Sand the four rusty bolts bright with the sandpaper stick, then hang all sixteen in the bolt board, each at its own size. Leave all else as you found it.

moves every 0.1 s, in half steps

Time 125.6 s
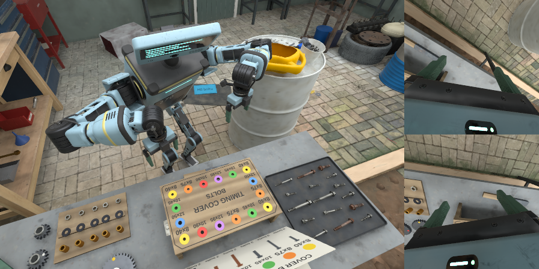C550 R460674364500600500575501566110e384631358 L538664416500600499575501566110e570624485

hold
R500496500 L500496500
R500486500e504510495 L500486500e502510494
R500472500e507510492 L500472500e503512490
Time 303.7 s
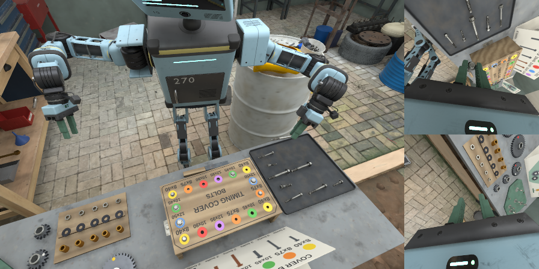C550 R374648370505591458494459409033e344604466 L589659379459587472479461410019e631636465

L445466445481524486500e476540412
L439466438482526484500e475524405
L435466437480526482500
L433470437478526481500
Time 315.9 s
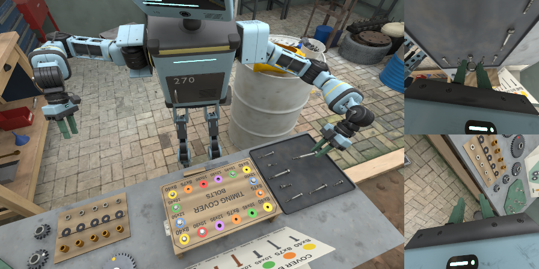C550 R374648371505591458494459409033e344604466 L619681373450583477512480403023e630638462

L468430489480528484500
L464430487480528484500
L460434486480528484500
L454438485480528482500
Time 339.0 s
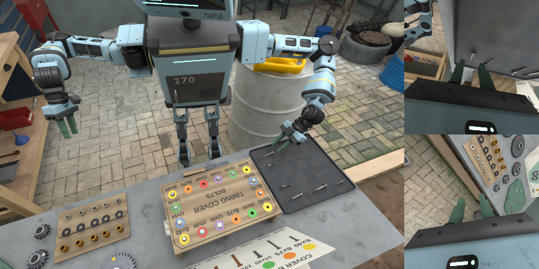C550 R374648371505591458494459409033e344604466 L586698392442578476538500408032e635616470

L489536495501502502500
L488534497
L490528497
L492522498
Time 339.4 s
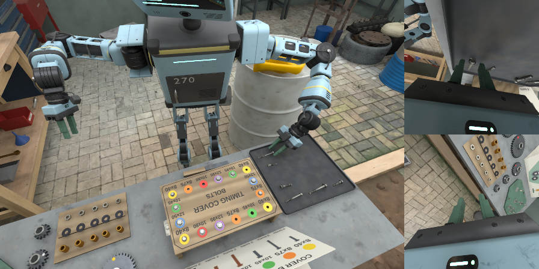C550 R374648371505591458494459409033e344604466 L584705391441578477537501407032e634624469

L496512499
L498506499
hold
L500500500500500500468
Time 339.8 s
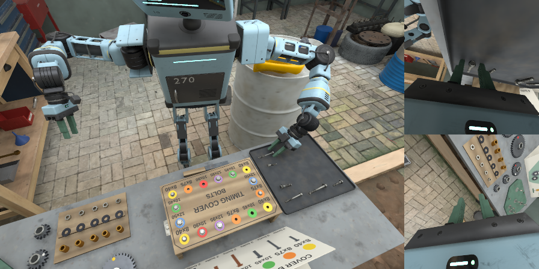C550 R374648371505591458494459409033e344604466 L583706391441578477538501407032e634626468

hold
hold
hold
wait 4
L500488500
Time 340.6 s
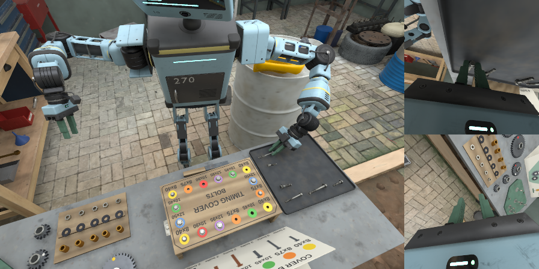C550 R374648371505591458494459409033e344604466 L583706391441578477538501407015e634626468

L499474498499500498500
L493452494498504493500
L484436491495510490500
L475430485490518483500
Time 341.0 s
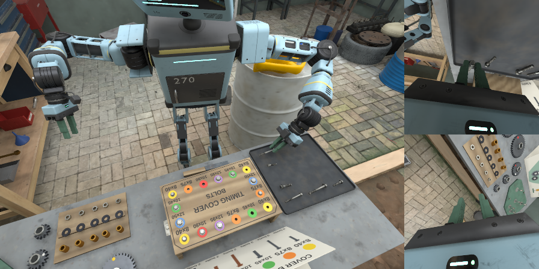C550 R374647371505591458494459409033e344604466 L582697390444580477534497406015e635620469

L466432480490522476500
L459436476489522474500
L454442472487522473500
L449450468487524473500e488548447
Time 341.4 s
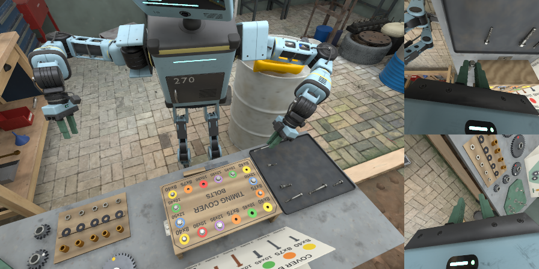C550 R374648371505591458494459409033e344604466 L573683385457588478517484403015e634624464

L445452465489524474500
L442456464489522474500
L440460464487522473500
L438464463487524473500
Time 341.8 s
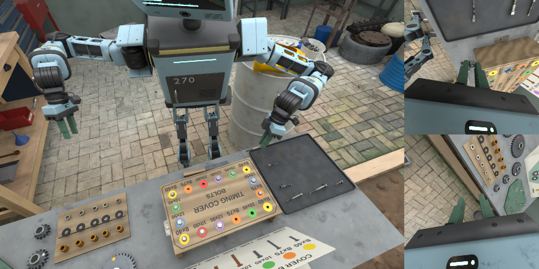C550 R374647370505591458494459409033e344604466 L561673378471593476496474404015e628636446

L438466463487524473500
L436470463489522474500
L435472460489522474500
L435474460487522473500
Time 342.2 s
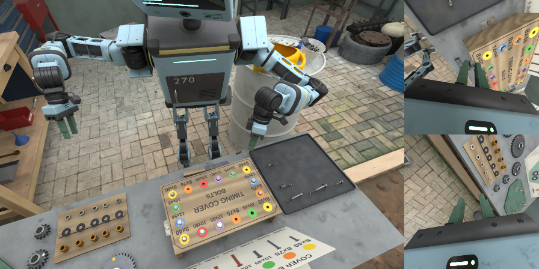C550 R374647371505591458494459409033e344604466 L549667370484595472476469408015e615642424

L435474460487522473500e433488410
L433476460487524473500e435464415
L431478459489524474500e440444420
L433480460488522476500e440432428
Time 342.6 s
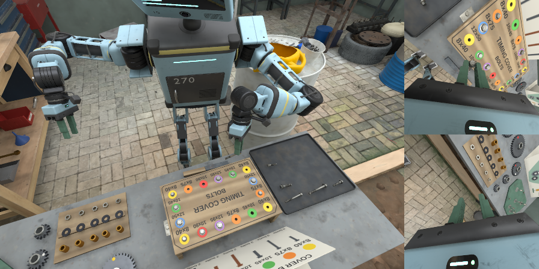C550 R374647371505591458494459409033e344604466 L534662361498594465454468417015e601635405

L431484459486522475500e435432435
L431484457487524473500e427438441
L431484457487524473500e421438450
L431488459489522474500e419450458
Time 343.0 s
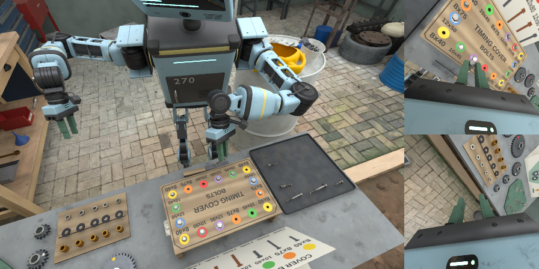C550 R374648371505591458494459409033e344604466 L519658352510589456435472429015e585621392

L429488457488522476500e414464465
L429494458489522474500
L429490458487524473500
L427496458487524473500
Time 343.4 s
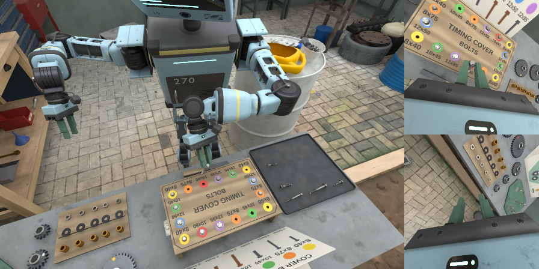C550 R374647370505591458494459409033e344605466 L502656342520581445418483446015e566614385

L429502458486524475500
L436508461486522475500
L447512468488520478500
L466516480492516483500
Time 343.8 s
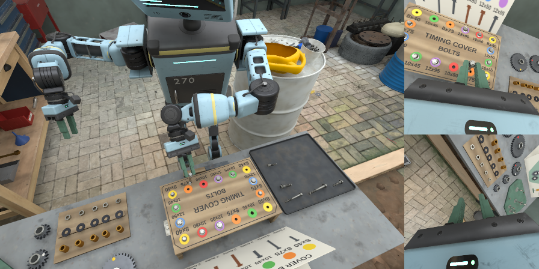C550 R374648370505591458494459409033e344605466 L488657333525571434408496461015e549612384

L484516491495512488500
L495510496
hold
hold
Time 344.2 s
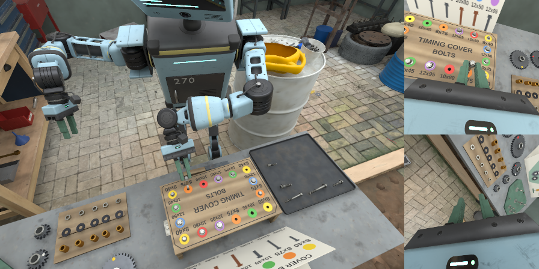C550 R374648371505591458494459409033e344605466 L485659332525568431406500466015e547612384

hold
hold
L501508502
L499518504499500498500
L499522502
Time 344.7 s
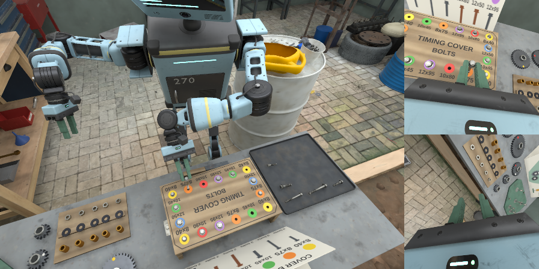C550 R374648371505591458494459409033e344605466 L485662333526567431406501466015e546613384

L499522502
L500532500
L500544500
L500554500
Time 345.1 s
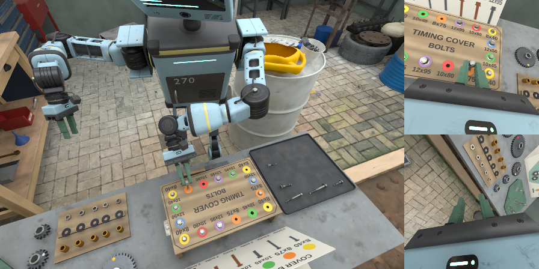C550 R374648371505591458494459409033e344605466 L485670332526567431406501465015e546617385

L499556502
L499544502
L500528500
L500514500
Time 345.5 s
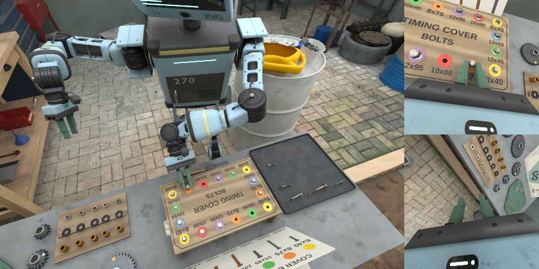C550 R374647371505591458494459409033e344605466 L485678333526567431406501465015e544623385

hold
hold
hold
L500500500500500500512
hold
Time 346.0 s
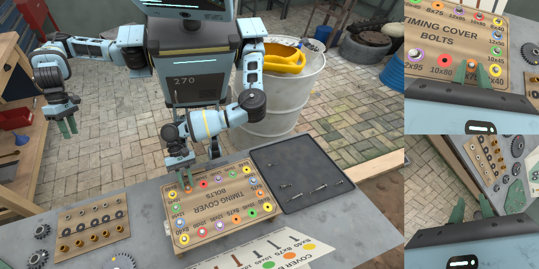C550 R374648371505591458494459409033e344605466 L485678333526567431406501465027e544623385

hold
hold
L502492501
L506478500
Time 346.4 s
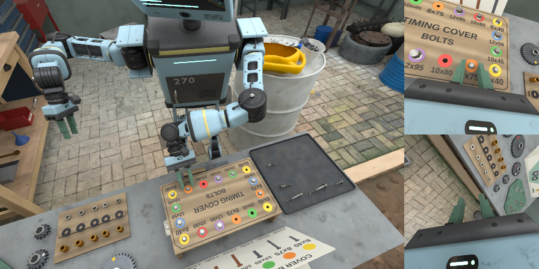C550 R374648370505591458494459409033e344605466 L486677333526567431406501466027e545623385

L526462497501498502500e528470496
L554450493503494505500
L578452491505488510500
L594462492508482517500
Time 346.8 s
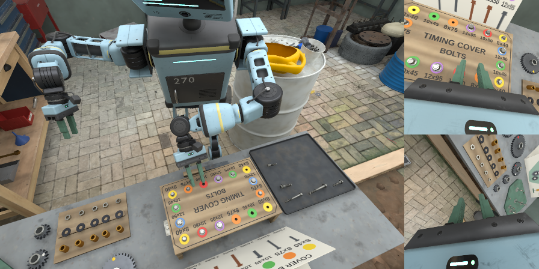C550 R374648371505591458494459409033e344604466 L498667331526571434409496460027e556617385

L602470492508476523509
L604478493510474524500
L606484493512474524500
L606488495510474524500e592496529
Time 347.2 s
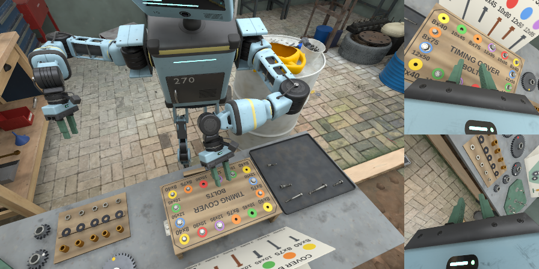C550 R374648371505591458494459409033e344604466 L521662330524580444420484443036e577616388

L607492496510474522500e588496534
L606494495510474522500e583500539
L606496495510474524500e579504544
L605500497510474524500e572506546
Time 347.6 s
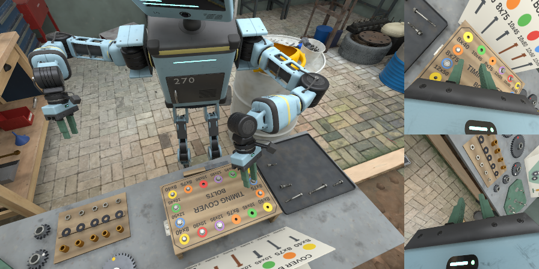C550 R374647371505591458494458409033e344604466 L545661329519587455436476427036e596616397

L606502500510474524500e567504549
L604504499510474524500
L604506499510476524500
L606508502512476524500
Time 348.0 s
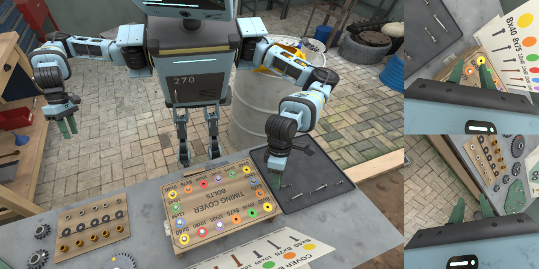C550 R374648371505591458494459409033e344604466 L568662329510593464456472415036e609617407

L604510501510474522500
L603512503510474522500
L603516505510474524500
L603516505510474524500
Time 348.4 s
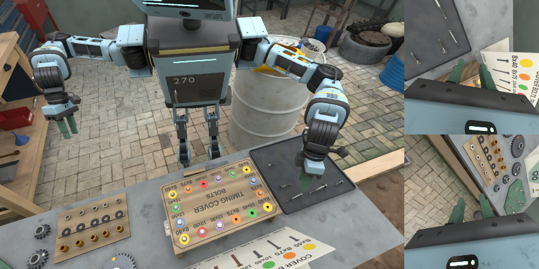C550 R374648371505591458494459409033e344604466 L590665330499596472479473406036e617619416

L602522509510474522500
L601524511510474524500
L599530512510474524500
L597534516508474523500
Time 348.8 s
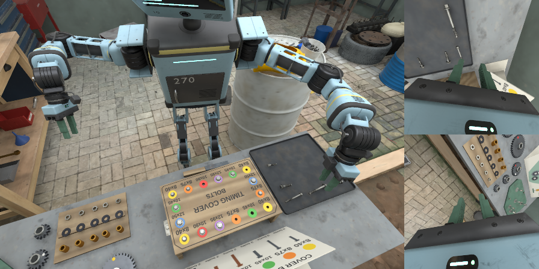C550 R374647371505591458494459409033e344604466 L612671332486597478502478402036e620621421

L594540521508476521500
L588546526510476522500
L575556534510474524500
L562568543510474524500
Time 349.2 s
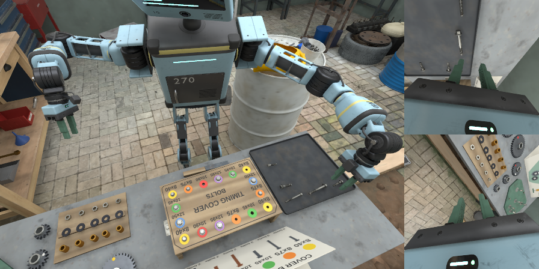C550 R374648370505591458494459409033e344604466 L630682339472594481523488404036e620625422

L546572549510474522500
L521568548510476522500
L505554541508480517500
L497536526505486512500
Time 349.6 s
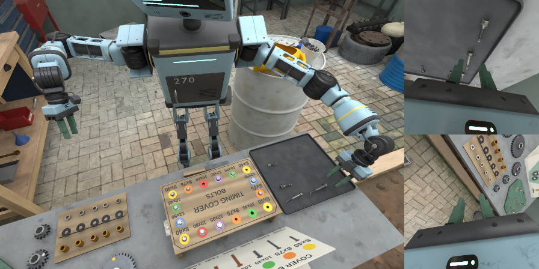C550 R374647371505591458494459409033e344604466 L634695348462591482540498408036e621631425

L494518513502492507500
L496506505
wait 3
L500500500
hold
hold
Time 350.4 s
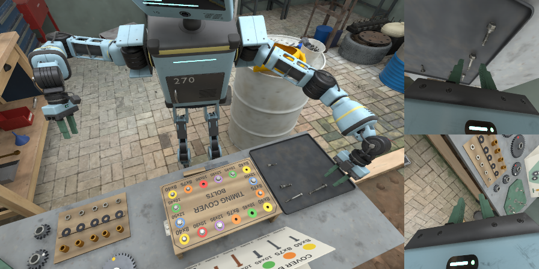C550 R374648371505591458494459409033e344604466 L634697349460590481542500409036e621632427

L497514497
L493530494
L492538493
L492536493
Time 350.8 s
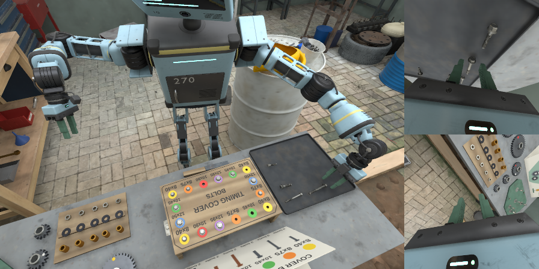C550 R374648371505591458494459409033e344604466 L632702348460590481542500409036e619635425

L493530496
L494522498
L498512499
hold
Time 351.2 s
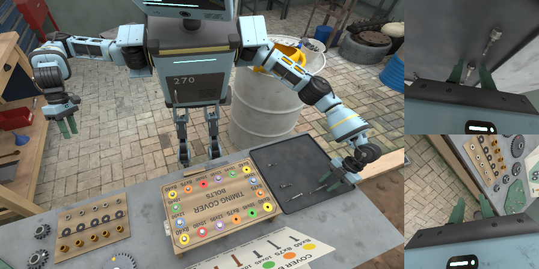C550 R374648371505591458494459409033e344604466 L631707348460590481542500409036e617637423

L500502500
L500502500502500501464
hold
L500500500500500500500
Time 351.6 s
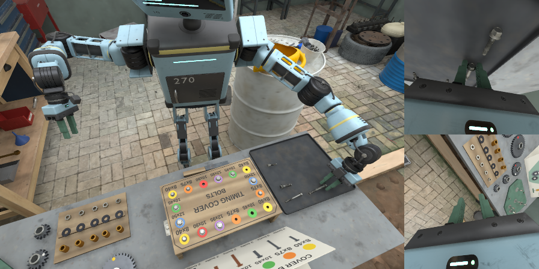C550 R374647371505591458494459409033e344604466 L631707348460590482542500409021e616637422

hold
hold
hold
L500486500
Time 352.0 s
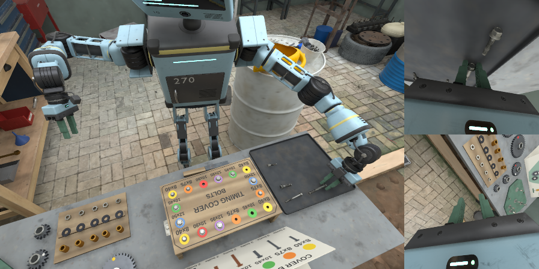C550 R374648371505591458494459409033e344604466 L631707348460590482542500409019e617637423

L498466499
L494438498497506495500
L488416499495510488500
L480406498493516481500e540448543
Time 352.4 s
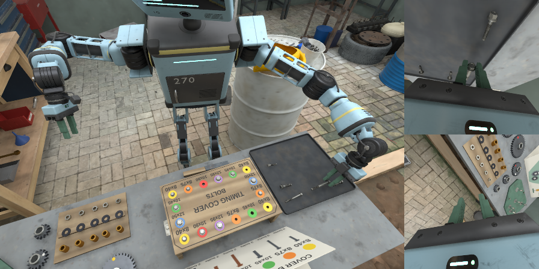C550 R374647370505591458494459409033e344604466 L630695348464591482538497408019e622631429

L471406498490522478500
L459408497488524476500
L450412494489524474500
L440420493489524474500
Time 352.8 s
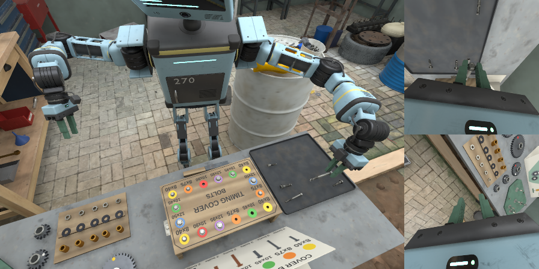C550 R374647371505591458494458409033e344605466 L622675347478595479521483404019e628622435

L433426493489524474500
L425434493489524474500
L419438491489524474500
L415446492489524474500
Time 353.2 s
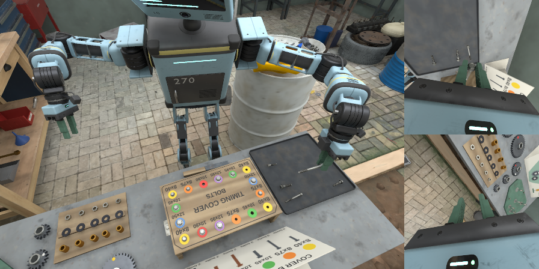C550 R374648371505591458494459409033e344605466 L606660346494596473499473404019e628617434

L411452491489524474500
L409458492489524474500e481484459
L407464492491524474500e476484453
L407468492491524474500e469488447
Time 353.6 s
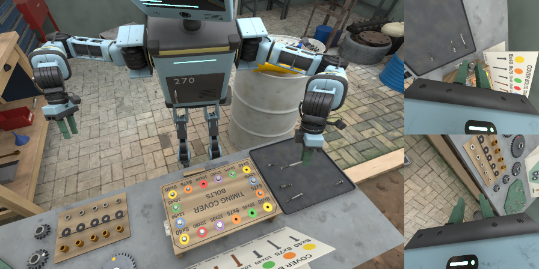C550 R374648371505591458494459409033e344605466 L586651344508593465476468408019e624614426

L403472491489524474500e461490441
L403476491489524474500e455490439
L401480490489524474500e448488435
L400486492489524474500e442488435
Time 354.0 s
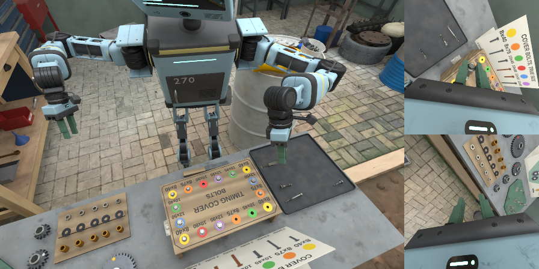C550 R374648371505591458494459409033e344604466 L565645342519587455454468417019e614612412

L398488491489524474500e435488435
L399488489489524474500e429488438
L398496491489522474500e424490440
L398500491487524473500e418490445
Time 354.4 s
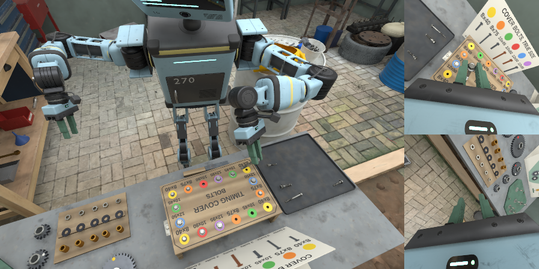C550 R374648371505591458494459409033e344604466 L543643340528578444434473430019e599609399

L398504491489524474500e412476452
L398506491489524474500e408466457
L398512491489524474500e402460463
L400524492489524474500e399468469
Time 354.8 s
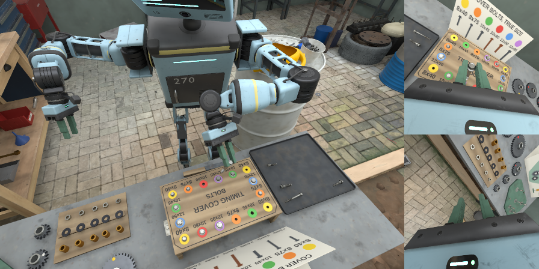C550 R374648371505591458494459409033e344604466 L521645338532567433418483445019e579603389

L405526491488524476500e403486476
L419538493490522476500e413500483
L437538494490522476500e421488492
L463536498492518483500e449492496
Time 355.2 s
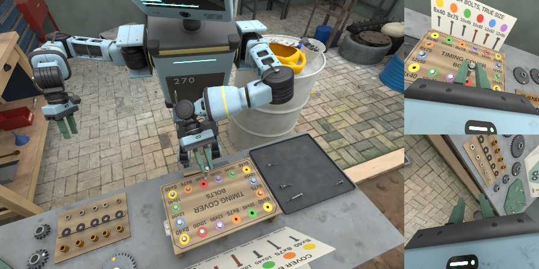C550 R374647370505591458494459409033e344604466 L503653336531555422408496460019e559600385

L484526499495510490500
L498514499497504495500
L500502500
hold
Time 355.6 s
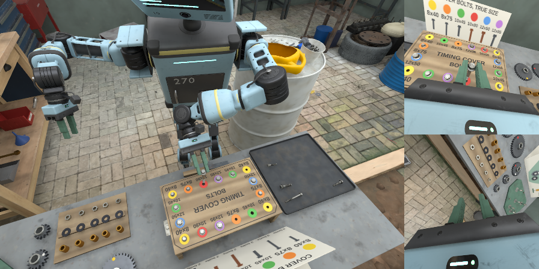C550 R374647370505591458494459409033e344605466 L501656336530551419406500465019e556601385

hold
hold
L501510502498500499500
L501518504496500499500
L499522504
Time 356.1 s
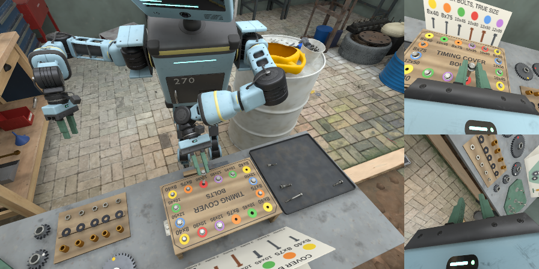C550 R374648371505591458494459409033e344605466 L501658336530550419406499465019e555602384

L499522502
L499536502
L499550502
L500564500
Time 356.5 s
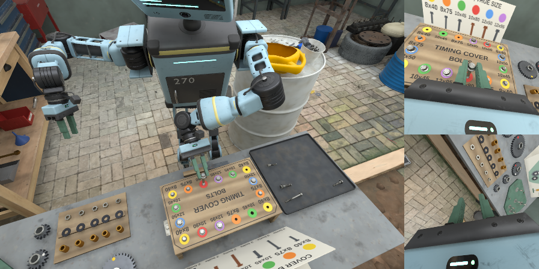C550 R374648371505591458494459409033e344605466 L501666337530549419406499465019e554607384

L500566500
L499552502e487528500
L499532502
L499514502
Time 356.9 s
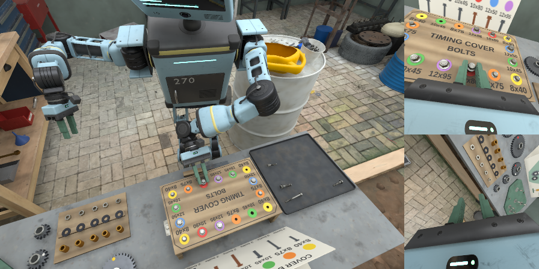C550 R374647370505591458494459409033e344605466 L501677336531549418406499465019e552614384

L499506502
hold
hold
L499500502500500500512
hold
